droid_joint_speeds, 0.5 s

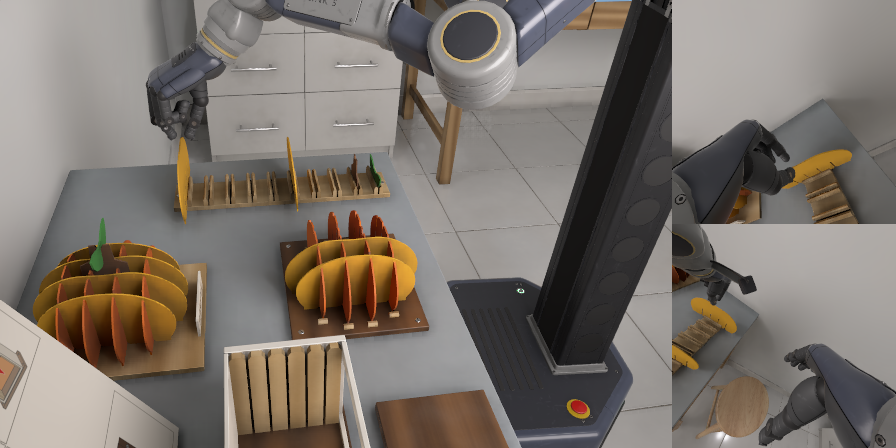R joints -47 41 46 110 -28 -98 -16, 501 -138 251, 0 0 -100, 100 0 0, 96, tips 15 -12 123, 21 106 124, 4 106 125, -13 107 122, -28 104 102. L joints 13 57 -63 57 18 -63 51, 683 105 126, 6 0 -100, -99 -16 -6, 2, tips 15 -35 124, 16 -59 125, 6 -44 74, -10 -40 66, -22 -39 59. Torso joints 616. Base. Camera 530 898 539, -8 -80 -60, -100 8 3

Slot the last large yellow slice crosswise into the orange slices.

[0.00, 0.00, 0.00, 0.00, 0.00, 0.00, 0.00, 0.00, 0.000, 0.000, 0.000, 0.000, 0.000, 0.000, 0.000, 0.000, 0.000, 0.000, 0.000, 0.000, 0.000, 0.000, 0.000, -0.12, -0.05, 0.01, -0.25, -0.08, 0.18, 0.11, 0.98, 0.000, 0.000, 0.000, 0.000, 0.000, 0.000, 0.000, 0.000, 0.000, 0.000, 0.000, 0.000, 0.000, 0.000, 0.000, 0.000, 0.000, 0.000, 0.000]
